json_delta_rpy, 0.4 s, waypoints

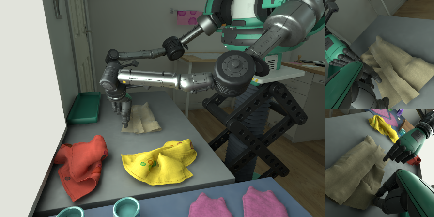R 552 -120 751, 0 0 -100, -3 100 0, 0, tips 15 40 125, 16 53 126, 6 45 62, -10 43 56, -22 42 51. L 532 42 753, -1 1 -100, 22 97 0, 22, tips 15 -21 124, 15 -72 125, 6 -43 74, -10 -40 66, -22 -39 60. Base. Camera 562 718 1089, -22 -89 -39, -97 23 2

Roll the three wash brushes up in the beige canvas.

{"right": {"thumb": {"thumb_x": 0.9, "thumb_y": 17.0, "thumb_z": -6.5}, "index": {"index_x": 3.0, "index_y": -17.3, "index_z": -6.8}, "middle": {"middle_x": 0.0, "middle_y": -0.2, "middle_z": 0.6}, "ring": {"ring_x": -0.5, "ring_y": -0.5, "ring_z": 0.5}, "little": {"little_x": 0.4, "little_y": 0.0, "little_z": 0.0}}, "left": {"position": {"x": 5.3, "y": -2.5, "z": -10.8}, "rotation": {"roll": -0.3, "pitch": -0.4, "yaw": 2.0}, "thumb": {"thumb_x": 0.1, "thumb_y": 0.3, "thumb_z": 0.1}, "index": {"index_x": 0.0, "index_y": -0.4, "index_z": -0.1}, "middle": {"middle_x": -0.1, "middle_y": 0.0, "middle_z": -0.7}, "ring": {"ring_x": -0.1, "ring_y": -0.1, "ring_z": -0.7}, "little": {"little_x": 0.3, "little_y": -0.1, "little_z": -0.3}}, "base": {"forward": 0.0, "left": 0.1, "turn_left": 0.0}}
